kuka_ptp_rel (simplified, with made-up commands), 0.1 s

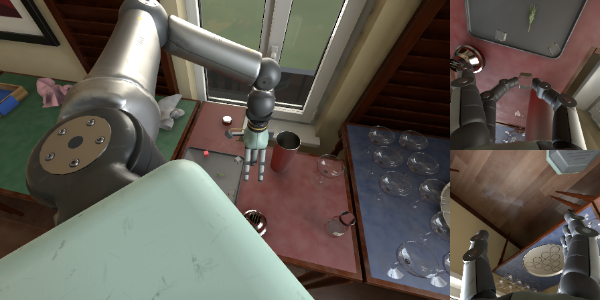R joints -11 123 0 102 -70 29 20, 424 -541 1083, 0 0 -100, 0 100 0, 126, tips 0 -75 145, 23 74 147, 0 74 147, -23 74 147. L joints 97 62 -118 113 -68 0 7, 432 329 872, -6 -7 -100, 66 75 -9, 18, tips 0 19 144, 23 -89 140, 0 -16 146, -23 -90 139. Torso joints 761. Base. Head 52 53. Camera 99 58 1479, 37 47 -80, 79 -62 0

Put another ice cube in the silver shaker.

R: PTP_REL {A1 0.10, A2 0.00, A3 -0.04, A4 0.05, A5 -0.04, A6 0.00, A7 0.00}
L: PTP_REL {A1 1.70, A2 -1.96, A3 1.35, A4 -1.54, A5 -1.91, A6 1.40, A7 0.53}
L: GRIP(3.0)
